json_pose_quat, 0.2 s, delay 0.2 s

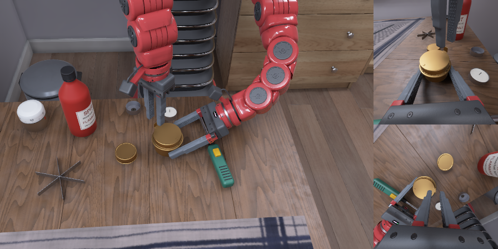R 647 -97 85, 0 0 -100, -68 -73 0, 20. L 670 -62 16, 15 -88 -45, -99 -17 0, 63. Camera 1193 -94 697, -64 8 -76, 8 100 4
{"right": {"position": [0.647, -0.097, 0.085], "rotation": [0.001, 0.931, -0.366, 0.002], "gripper": 0.020}, "left": {"position": [0.670, -0.062, 0.016], "rotation": [0.340, 0.651, -0.548, 0.401], "gripper": 0.063}}

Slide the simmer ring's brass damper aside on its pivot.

{"right": {"position": [0.647, -0.098, 0.072], "rotation": [0.000, 0.934, -0.358, -0.003]}, "left": {"gripper": 0.054}}
